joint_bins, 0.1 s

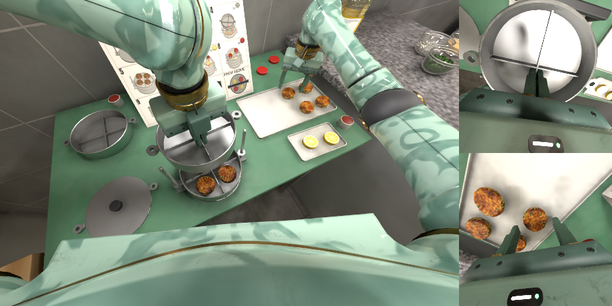R joints 74 26 -44 63 102 -134 -87, 625 -274 41, 0 0 -100, 36 93 0, 66. L joints 128 20 -104 124 135 -86 147, 346 44 150, 0 0 -100, 40 -92 0, 3. Torso joints 271. Base. Camera 158 -5 436, 46 -4 -89, -8 -100 0

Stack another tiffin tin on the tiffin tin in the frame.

128 127 128 127 128 128 128 154 130 125 129 132 127 132 134 0 128 128 128 128
